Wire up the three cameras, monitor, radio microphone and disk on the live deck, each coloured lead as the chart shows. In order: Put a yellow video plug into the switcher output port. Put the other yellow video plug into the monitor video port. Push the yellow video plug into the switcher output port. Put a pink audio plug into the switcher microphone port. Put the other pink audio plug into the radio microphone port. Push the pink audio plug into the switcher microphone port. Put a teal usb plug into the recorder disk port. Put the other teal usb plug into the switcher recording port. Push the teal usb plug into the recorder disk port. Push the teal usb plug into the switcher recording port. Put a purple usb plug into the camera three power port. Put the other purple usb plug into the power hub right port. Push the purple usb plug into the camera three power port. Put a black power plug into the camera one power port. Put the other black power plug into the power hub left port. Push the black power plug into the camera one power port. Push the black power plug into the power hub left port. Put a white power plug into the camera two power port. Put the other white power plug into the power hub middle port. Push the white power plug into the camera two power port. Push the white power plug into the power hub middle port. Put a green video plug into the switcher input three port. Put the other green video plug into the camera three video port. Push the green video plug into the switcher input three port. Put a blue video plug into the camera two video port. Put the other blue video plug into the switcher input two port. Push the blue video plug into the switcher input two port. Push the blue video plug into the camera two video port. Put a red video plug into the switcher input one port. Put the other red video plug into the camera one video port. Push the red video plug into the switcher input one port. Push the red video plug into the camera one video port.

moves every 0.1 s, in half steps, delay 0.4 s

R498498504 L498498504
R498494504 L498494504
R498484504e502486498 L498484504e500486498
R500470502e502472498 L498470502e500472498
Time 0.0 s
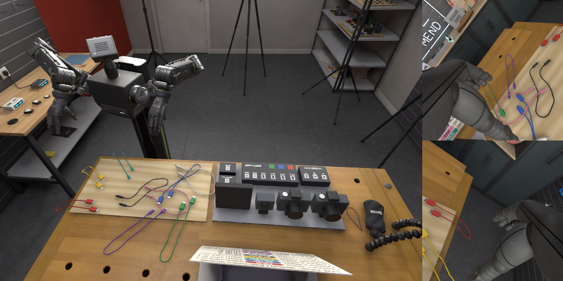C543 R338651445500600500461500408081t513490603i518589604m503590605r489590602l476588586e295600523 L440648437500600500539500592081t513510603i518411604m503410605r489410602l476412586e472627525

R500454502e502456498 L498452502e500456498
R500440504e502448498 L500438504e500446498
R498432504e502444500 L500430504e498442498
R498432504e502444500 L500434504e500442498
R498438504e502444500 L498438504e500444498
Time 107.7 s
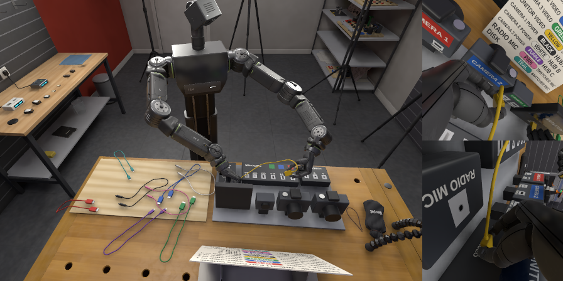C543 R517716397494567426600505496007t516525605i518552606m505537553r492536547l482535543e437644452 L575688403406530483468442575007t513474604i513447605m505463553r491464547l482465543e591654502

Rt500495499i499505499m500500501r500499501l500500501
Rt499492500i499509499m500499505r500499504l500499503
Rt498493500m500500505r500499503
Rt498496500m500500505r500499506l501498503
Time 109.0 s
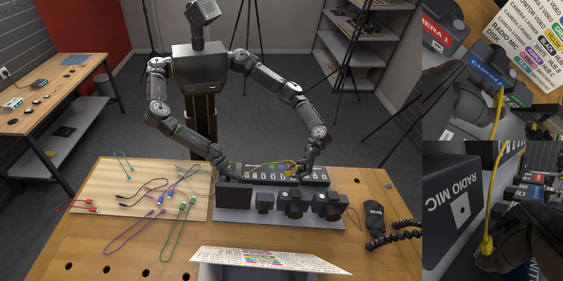C543 R517716398494566425600505496023t513515604i513564605m505537562r492534555l482533549e436644451 L575688403406530483468442575007t513474604i513447605m505463553r491464547l482465543e592654502

R498500514
R498498506
hold
hold
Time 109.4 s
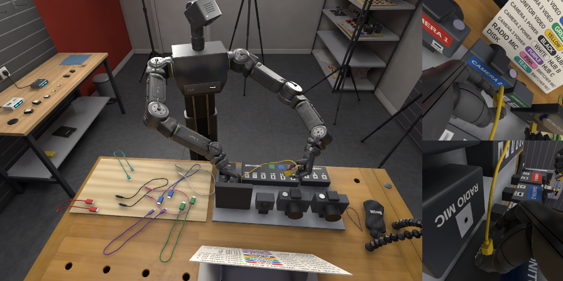C543 R517716401493565425600502493023t513515604i513564605m505537562r492534555l482533550e435647452 L575688403406530483468442575007t513474604i513447605m505463553r491464547l482465543e592654502

R498498502t500503500i500498500
Rt500505500i500496500
hold
Rt500505500i500496500
Rt500504500i500496500
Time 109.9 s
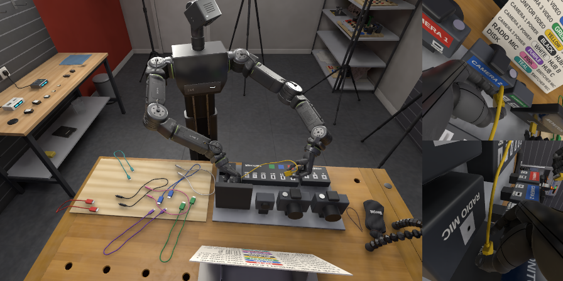C543 R517716402493564424600501491022t513515604i513564605m505537562r492534555l482533550e434648452 L575688403406530483468442575007t513474604i513447605m505463553r491464547l482465543e592654502

Rt500504500
R498498502t500504500i500496500
Rt500504500
Rt500504500i500496500
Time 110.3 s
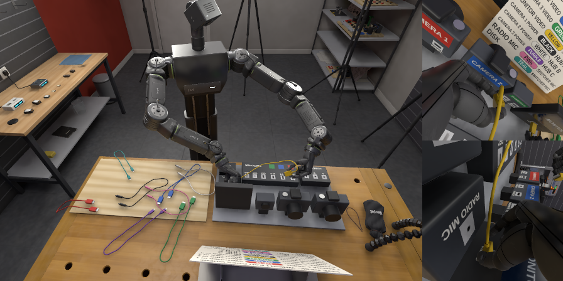C543 R517716402493564424600501491014t513521605i513559605m505537562r492534555l482533550e434648452 L575688403406530483468442575007t513474604i513447605m505463553r491464547l482465543e592654502

Rt499504500i500496500
Rt499505500
Rt499505500i500496500
Rt500505500i500496500
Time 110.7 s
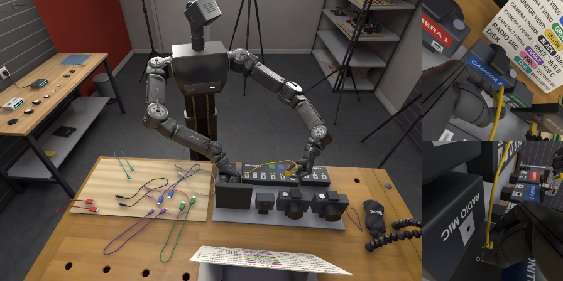C543 R517716402493564424600501491008t513525605i513555605m505537562r492534555l482533550e434648452 L575688403406530483468442575007t513474604i513447605m505463553r491464547l482465543e592654502

Rt500505500i500496500
Rt500505500i500496500
Rt501505499i501496499
Rt501510497i502490497m500500498r500500498l500501499
